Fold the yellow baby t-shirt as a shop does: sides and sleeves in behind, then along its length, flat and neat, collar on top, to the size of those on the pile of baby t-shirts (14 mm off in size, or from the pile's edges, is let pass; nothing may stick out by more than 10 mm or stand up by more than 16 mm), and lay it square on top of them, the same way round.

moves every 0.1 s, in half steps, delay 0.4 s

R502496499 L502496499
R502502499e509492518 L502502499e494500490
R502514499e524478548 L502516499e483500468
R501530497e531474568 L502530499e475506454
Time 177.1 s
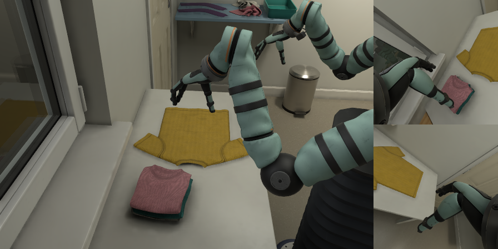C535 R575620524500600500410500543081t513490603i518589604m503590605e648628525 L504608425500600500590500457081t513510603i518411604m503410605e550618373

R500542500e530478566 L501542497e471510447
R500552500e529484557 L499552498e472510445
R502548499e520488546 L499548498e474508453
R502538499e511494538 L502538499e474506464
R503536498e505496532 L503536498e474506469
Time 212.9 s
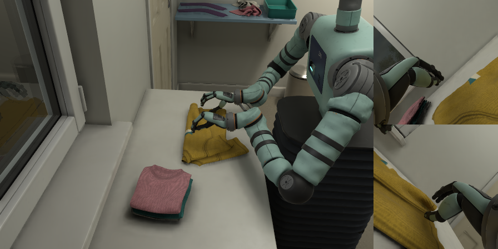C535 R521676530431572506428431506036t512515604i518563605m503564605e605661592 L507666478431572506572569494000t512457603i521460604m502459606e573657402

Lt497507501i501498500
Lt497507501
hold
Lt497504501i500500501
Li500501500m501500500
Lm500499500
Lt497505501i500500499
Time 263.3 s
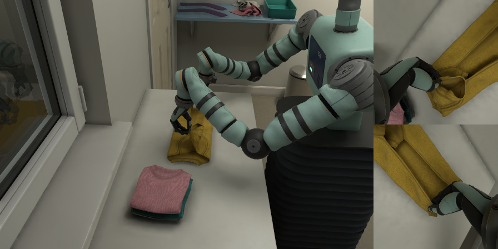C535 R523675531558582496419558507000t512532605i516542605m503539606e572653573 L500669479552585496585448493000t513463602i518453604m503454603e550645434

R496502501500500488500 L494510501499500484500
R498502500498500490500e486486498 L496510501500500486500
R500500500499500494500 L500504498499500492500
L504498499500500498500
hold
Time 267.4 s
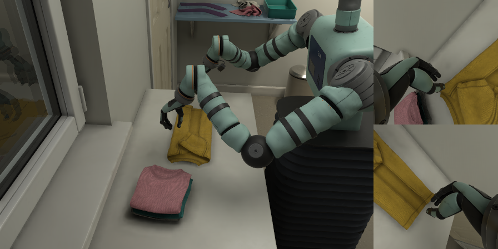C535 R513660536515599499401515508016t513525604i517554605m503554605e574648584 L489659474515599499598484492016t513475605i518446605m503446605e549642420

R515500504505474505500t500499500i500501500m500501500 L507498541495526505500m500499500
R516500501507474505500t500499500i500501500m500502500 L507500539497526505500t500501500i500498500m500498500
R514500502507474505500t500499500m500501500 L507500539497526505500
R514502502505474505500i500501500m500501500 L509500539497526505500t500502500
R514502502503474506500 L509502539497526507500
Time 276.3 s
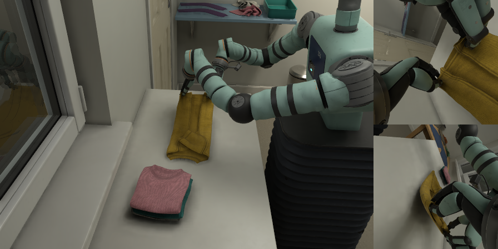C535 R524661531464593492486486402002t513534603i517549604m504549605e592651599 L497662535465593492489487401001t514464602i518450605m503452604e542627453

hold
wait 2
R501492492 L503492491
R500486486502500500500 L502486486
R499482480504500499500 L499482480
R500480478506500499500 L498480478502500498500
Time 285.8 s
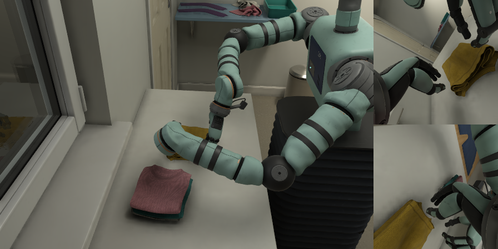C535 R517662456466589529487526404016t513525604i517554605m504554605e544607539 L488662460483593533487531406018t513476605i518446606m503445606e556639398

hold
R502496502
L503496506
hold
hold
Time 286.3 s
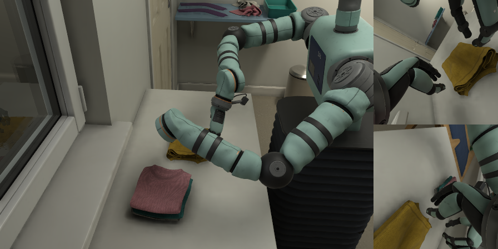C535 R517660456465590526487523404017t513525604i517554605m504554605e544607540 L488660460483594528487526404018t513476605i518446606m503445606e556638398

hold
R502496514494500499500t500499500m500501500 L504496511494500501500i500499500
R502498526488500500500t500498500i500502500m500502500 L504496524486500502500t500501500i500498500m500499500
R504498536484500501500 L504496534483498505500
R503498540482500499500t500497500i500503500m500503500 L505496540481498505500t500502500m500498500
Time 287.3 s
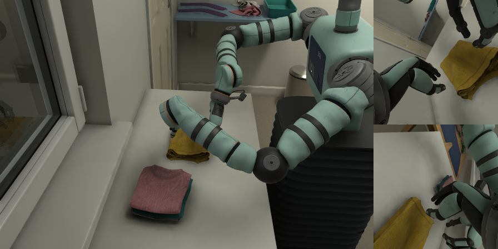C535 R517661467465593510487506401023t513522604i518557605m503557605e545612555 L489660470479597509487507401023t513478605i518443606m503443606e551635402

R503512562475498498500t500497500i500503500m500503500 L508504559472500505500t500501500i500499500m500499500
R504514560475498498500 L506508558474498504500t500504500i500496500m500497500
R504518556477498498500t500497500i500502500m500503500 L505512554474498504500t500502500i500499500m500499500
R503520552479496498500 L507516552477500506500t500504500i500496500m500496500
R502522548481496497500t500497500i500502500 L506518548481500505500t500501500i500499500m500499500
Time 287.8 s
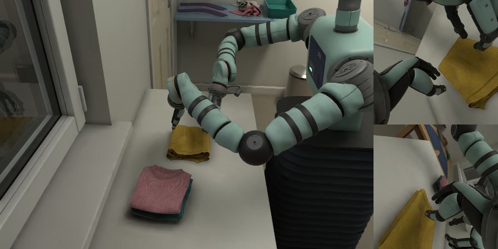C535 R518663480467594488488484402029t513519604i518561605m503561605e553622578 L490662483474595485488482402028t512481605i518440606m503440606e543630414

R502522544484498499500 L505520542482500503500t500504500i500497500m500497500
R503522538487498498500i500502500m500501500 L506520535484498503500t500501500i500499500m500499500
R504518532489498498500i500501500 L505516530488498502500t500503500i500497500m500497500
R502514524492498499500 L506512523492500501500
R502508512 L504506511
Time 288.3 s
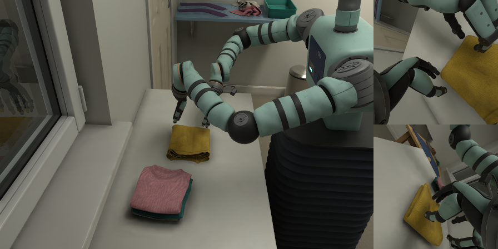C535 R518670494469590470491465407036t512515604i518564605m503564605e563625594 L491667496471589465490461408035t512484605i518437606m503437606e539626431

L502500502498500502500
R505496495500500498500
hold
R504496497
hold
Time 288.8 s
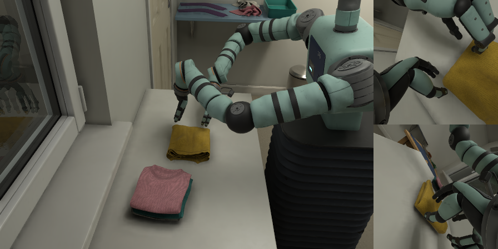C535 R518673500470588464491460409037t512515604i518564605m503564605e565622598 L491670501470586459492454411040t512487605i518434606m503434606e539626438

hold
hold
hold
R503496495 L502498498
R505496493 L501498496
hold
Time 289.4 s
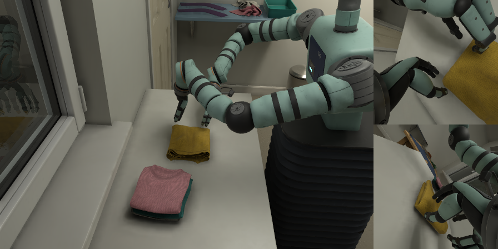C535 R518673500471588463491459409037t512515604i518564605m503564605e565622598 L491670501470586459492455411040t512487605i518434606m503434606e539626438

hold
L502506498494500499500
L504514497490500500500t501502500i500499500m501499500
L504518497488500502500
L504522497490500502500
L503520495494500501500
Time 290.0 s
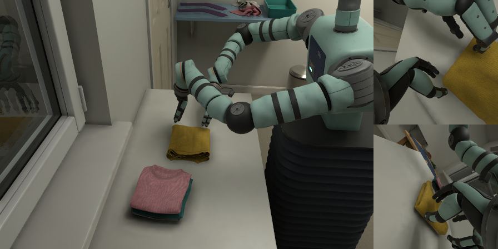C535 R518673499471588464491459409037t512515604i518564605m503564605e565623598 L491671501470585457491453412040t512487605i518434606m503434606e539626439

L503516495496500501500
L503512493
L501508494t500499500i500501500m500501500
L501504494t500494499i500504499m500503499
L503500493t500497500i500503500
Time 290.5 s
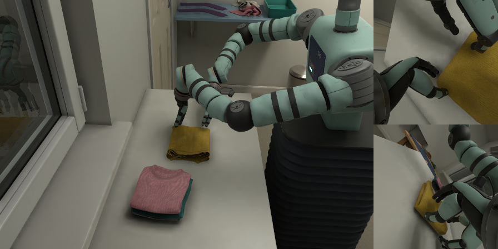C535 R518673499471588463491459409037t512515604i518564605m503564605e565623598 L491678500469581450492446416043t513488605i518433606m504433606e540627442

L503500493t500497500i500503500
L501500494t500493499i500505499m500503499
L501500494498500500500t501486498i500509498m500505499
L503500493t501487497i500509498m500506499
L503498493496500501500t501485496i500510498m500507499
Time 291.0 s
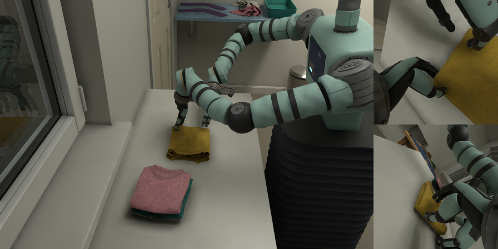C535 R518673499471588463491459409037t512515604i518564605m503564605e565623598 L491679499469581450492446416036t513485604i518437606m504436605e540628441

L501498494496500501500t501488497i499509498m500507499
L501498494494500501500
L503500493494500501500t500493498i500506499m500505500
L503500493492500501500t500492498i500507499m500504500
L501498494492500501500m500504499
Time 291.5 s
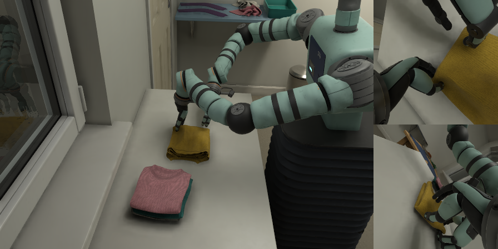C535 R518673499471588463491459409037t512515604i518564605m503564605e565623598 L491680497469580448492444418010t514469601i518449603m504444604e540628441

L501498494490500502500t501490497i500508498m500504499
L501500496490500502500t501489496i500509497m500505499
L502500498494500501500
L503498495496500501500t500488496i499509497m500505499
L503498495496500501500
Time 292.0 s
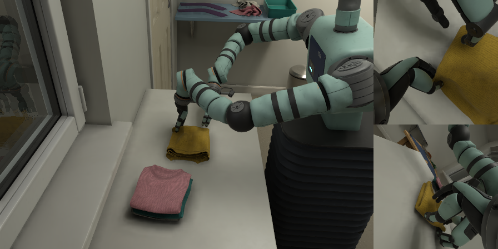C535 R518673499471588463491459409037t512515604i518564605m503564605e565623598 L491680496468575442493437422006t514468602i517451604m504449604e540627443

L501498496496500501500t500487495i499509497
Lt500486495i500510497m500505499
hold
Lm500505498
Lt501485494i499511496m500505498
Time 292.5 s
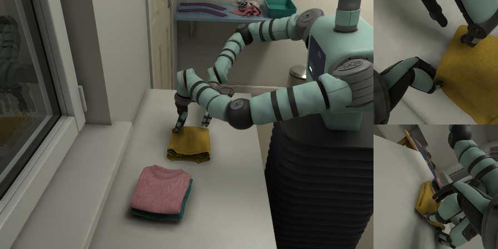C535 R518673499471588463491459409037t512515604i518564605m503564605e565623598 L491681495468572439493433426005t514469603i517451604m504451604e540627444

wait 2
Lm500505498
L504496497t500484494
L504490497
L503484495
L503478495502500500500i500511496
L503474495504500499500
L504472497m500505498
L503474495502500500500
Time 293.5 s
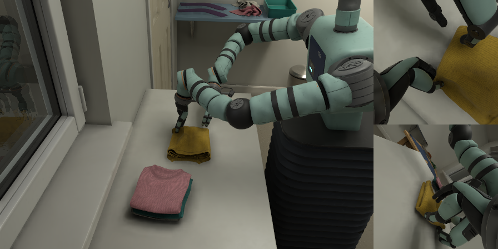C535 R518673499471588463491459409037t512515604i518564605m503564605e565623598 L491680495468572439493434426005t514469603i517452605m503452605e540626444

L504480497t500484494
L502484498502500500500
hold
Lm501506498
Li499512495
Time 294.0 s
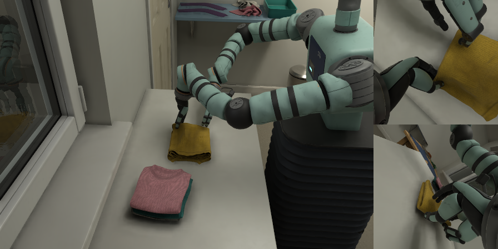C535 R518673499471588463491459409037t512515604i518564605m503564605e565623598 L491674494468574440493435424005t514469604i518452605m503452605e539624441

Lt500483493
R503500495498500500500t500497500i500503500m500503500
R501506492490498502500
R496512490484496503500t500495500i500504500m500504500
R496512490482498503500i500503500m500503500
R497512492482500503500t500496500i500503500m500504500
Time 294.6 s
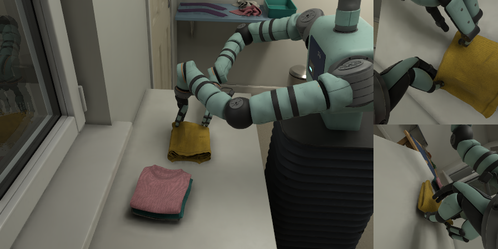C535 R518673499471588463491459409038t512514604i518565605m503565605e565623597 L491673494468574441492436424004t515469604i518452605m504452605e538624441

R497510494482500503500i500503500
R497508494482500501500t500500501i500500501m500500501
R499506494484500501500i500499500m500499500
R499504494486502502500t501504500i500496500m500496500
R501500496488502502500t501505500i500498500m500499500
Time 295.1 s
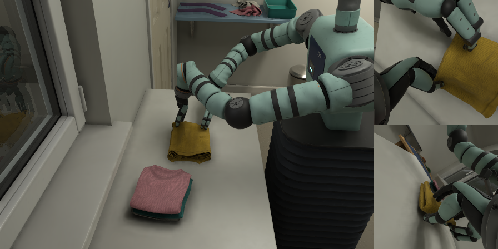C535 R517677497470581450494446416048t512509604i518570605m503570605e574641594 L491673494468574441492436424004t515469604i518452605m504452605e538624441

R501500496490500502500t501510499i500495500m500497500
R501500494494500501500t501516498i500491499m500495499
R501500492496500501500i500491499m500494499
R501500494t499498500i500498500m500497500
R503500493t499496501i500499500m500496500
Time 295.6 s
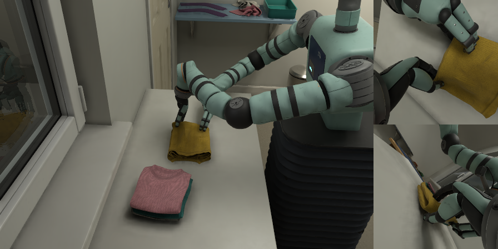C535 R516678495469573439494434425041t513514604i518567606m503568605e581652589 L491673494468574441492436424004t515469604i518452605m504452605e538624441

Rm500496501
R501498496t500504500i500497500m500499500
R501496496t501513497i500492498m500498499
R501494496t502519495i500488497m500496498
Ri500489497m500495499
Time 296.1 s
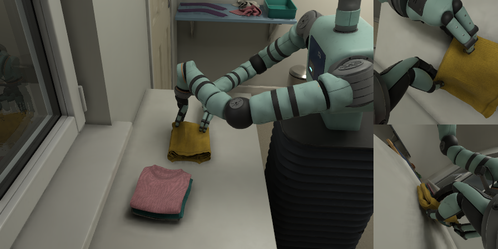C535 R516679494469572438494433426028t513520604i518560605m503562605e582653587 L491673494468574441492436424004t515469604i518452605m504452605e538624441

R502494498t501510497
R504494497t500507498i499494499m500496500
R504494497i499493499
R502494498t501508497i499492498m500496499
R502494500t501509496i500491497m500496499
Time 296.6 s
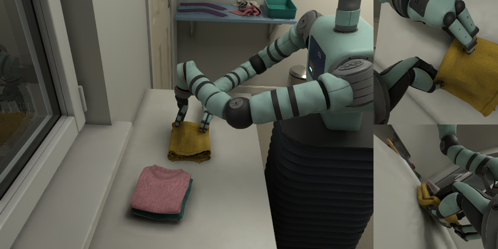C535 R516679493469572438494433426007t514534601i518551603m503557604e581653587 L491673494468574441492436424004t515469604i518452605m504452605e538624441

R502494500t501510496i500491497
R502494500
R502494500m500497499
Rt501511496i500491497
R502496498m500497499
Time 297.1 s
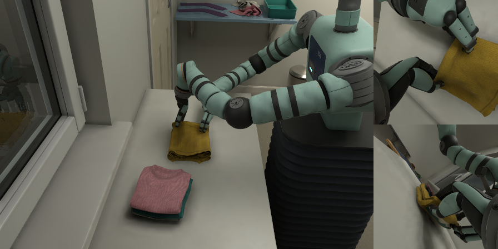C535 R516678493469572438494433426005t514534602i517550604m503553604e581653587 L491673494468574441492436424004t515469604i518452605m504452605e538624441

Ri499490497
Rm501496499
Rt501511496
hold
Rt501512495i500489496
Rm500496499
hold
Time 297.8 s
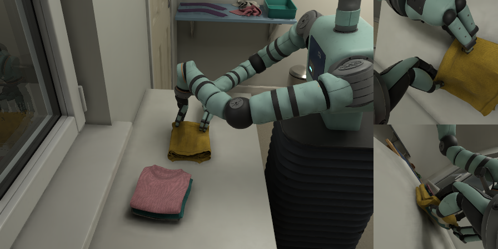C535 R516677493469572438494433426004t514534603i517550605m504552604e581652587 L491673494468574441492436424004t515469604i518452605m504452605e538624441

Rt501513495
hold
R502496500
hold
Rm500496498
R502498500
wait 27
R502486500 L504490499
R502474500502500498500e484478511 L502484500498500500500
R500470500502498498500e480474514 L502480500
R502470500e483478509 L502478500498500500500
R502470500502498498500 L500476500
R502468500 L500476500
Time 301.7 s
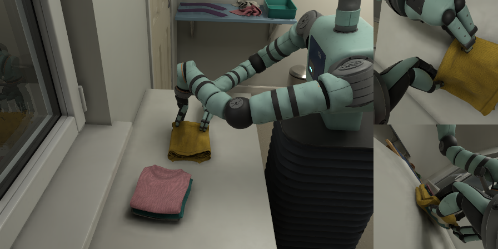C535 R516675493469572438494434426004t514534603i517550605m504552604e580650589 L491671494468574440492435424004t515469604i518452605m504452605e538623441

R500470500 L500476500
R500468500502498498500 L500474500
R500466500 L500472500502502500500
R500464502504500497500 L500470502
R500464502506500497500 L499468504504502499500
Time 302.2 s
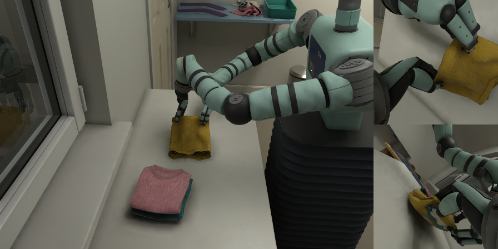C535 R515668494471573438494434425004t514534603i517550605m504552604e575644592 L491666495468573440492435425004t515469604i518452605m504452605e537620442

R498462502506500497500 L499466504506502499500
R497462505506500497500 L499466504506502499500
R499464504508500499500 L499466506508502501500
R499466504508500499500e475444510 L497466507510502500500
R498466502510502498500e475438508 L499468504510502498500
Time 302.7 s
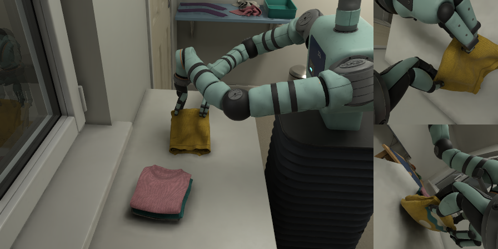C535 R515659495474576441492437423004t514534603i517550605m504552604e570633596 L490658496467575443491437423004t515469604i518452605m504452605e536616442

R498466502514502500500e474430504 L499468504514502498500
R498466502518502499500 L497468505518502499500
R498466502522502496500 L497468505520504499500
R498468502524504496500 L499468504522504496500
R498468502526504498500 L497468505526502496500
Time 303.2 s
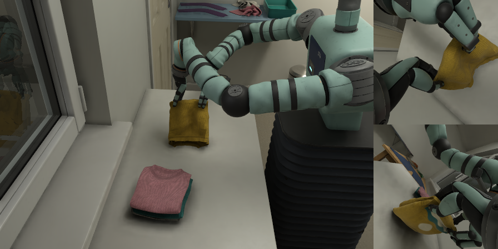C535 R514651496475581447490443418004t514534603i517550605m504552604e564617599 L489651498467580449489443418004t515469604i518452605m504452605e535613440

R498468502528502497500 L497468507528502495500
R498470502528502495500 L497470507528504495500e504516489
R498472502528504495500 L497474505528504495500
R497474505528504495500m500496499 L499476504528502495500
R496474503528502495500i500489496 L499474506526502498500
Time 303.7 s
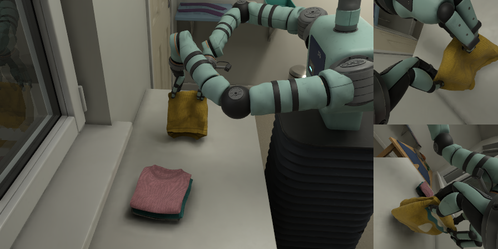C535 R512643498475591466487462408004t514534603i517550605m504551604e558591596 L488643501469590468485462409004t514468604i518452605m504452605e535613436

R498476502528502495500 L499478506526502496500
R500478502528502495500t501514494e492454463 L497478505528504495500
R498478502528502495500i499489496 L497478505528504495500
R498478502530502495500 L499480504528502495500
R498480502530504495500 L499482504530502495500
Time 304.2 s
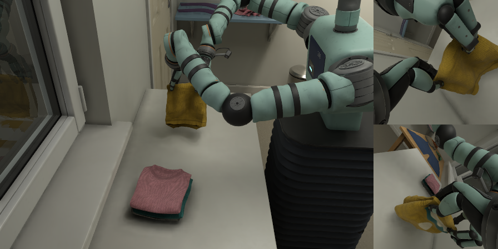C535 R511637501480598494483490402004t514533603i518549605m504551604e555576588 L486637504473596495481490402004t514468603i518452605m504452606e536617433

R498480502530504495500 L499482504529502493500
R498482502530502495500 L499482506529502493500
R499484504530502495500 L499484506532502495500
R499486504532502495500 L499484506532502495500
R498486502530502495500 L499486506529502493500
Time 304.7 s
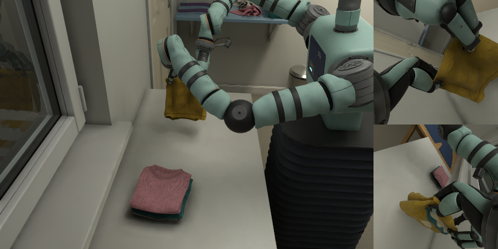C535 R510632502484597518481515403004t514533603i518549605m504551604e554565577 L485632506478595520479515403004t514468603i518452605m504452606e537622431

R500490500520500497500 L498492502517500495500
L502496500506500499500
L504496501
hold
hold
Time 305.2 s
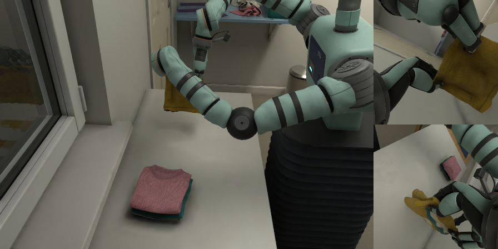C535 R509629504490589544481542411004t514533603i518549605m504551604e553559565 L484629508484588545479542412004t514467603i518451605m504452606e540627432

hold
R502496500500502500500 L502496502
L505496503
hold
hold
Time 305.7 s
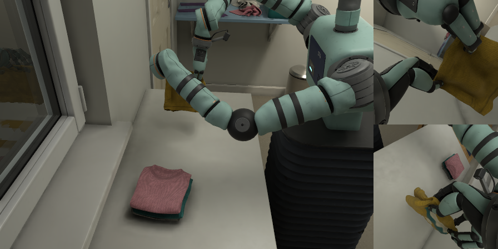C535 R509629504490589545481543412004t514533603i518549605m504551604e553559565 L485629509484588546479542412004t514467603i518451605m504452606e540627432

hold
hold
hold
hold
B500505500
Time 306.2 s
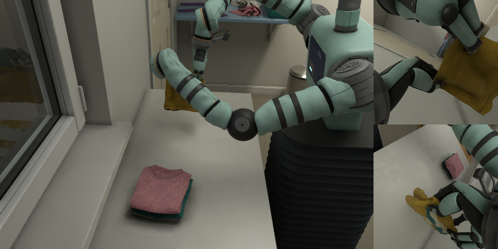C535 R509629504490589545480543412004t514533603i518549605m504551604e553559565 L485629509484588546479542412004t514467603i518451605m504452606e540627432

B501515500
R503498495 B502528500
B503540500
B503550500
B503557500
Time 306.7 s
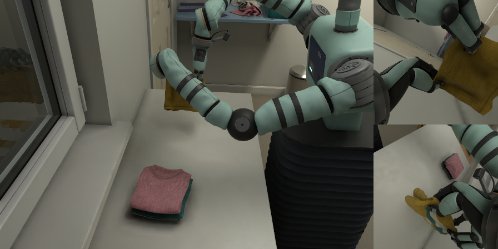C535 R509629504490589545480542412004t514533603i518549605m504551604e552559562 L485629509484588545479542412004t514467603i518451605m504452606e539627429

B504561500
B504563501
B503561501
B503557500
B503550500
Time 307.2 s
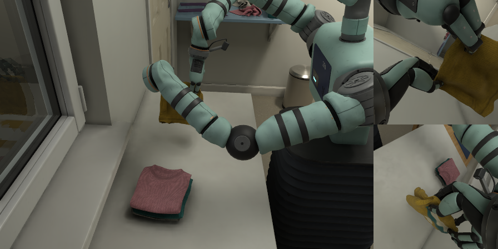C535 R505629474490589545480543412004t514533603i518549605m504551604e548559535 L480629478484588546479542412004t514467603i518451605m504452606e535628402

B503541500
B502529500
B501517500
hold
hold
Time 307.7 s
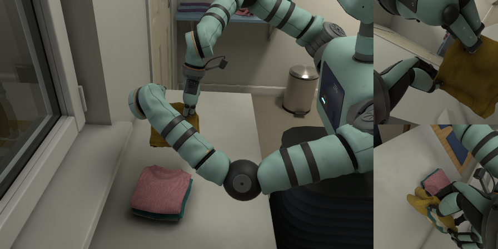C535 R501629446490589545480543412004t514533603i518549605m504551604e544559506 L476629451484587546479543412004t514467603i518451605m504452606e531627373

hold
hold
hold
hold
hold
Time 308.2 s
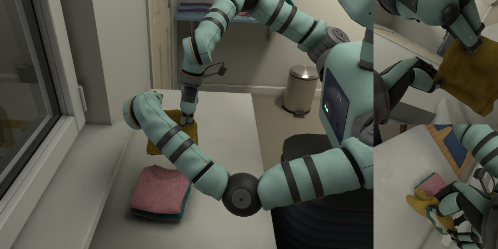C535 R500629442490589545480542412004t514533603i518549605m504551604e543559502 L476628446484588545479542412004t514467603i518451605m504452606e530627369

hold
hold
hold
hold
hold
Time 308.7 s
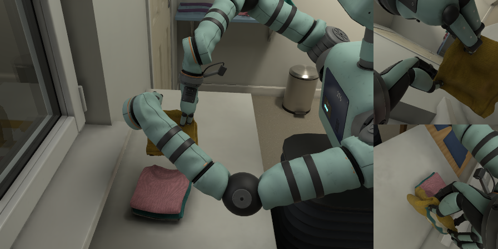C535 R500629441490589545480543412004t514533603i518549605m504551604e543559502 L475629445484588546479542412004t514467603i518451605m504452606e530627368

hold
R502498502 L502496502
R503496506 L505496505 B500502500
R504496511 L506496511 B500505500
R506496513 L504498513 B501508500
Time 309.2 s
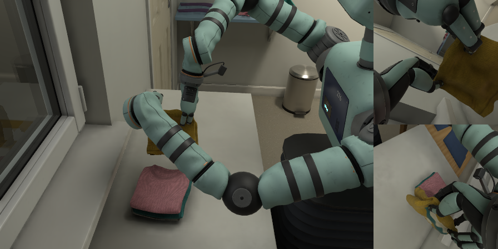C535 R500629441490589545480543412004t514533603i518549605m504551604e543559502 L475629446484588546479542412004t514467603i518451605m504452606e530627368

R507498515 L504498513 B501509500
R505498519 L505496517 B501511500
R506498523 L506496523 B501512500
R507496527 L509496527 B501514500
R507496529 L509498529 B501515500
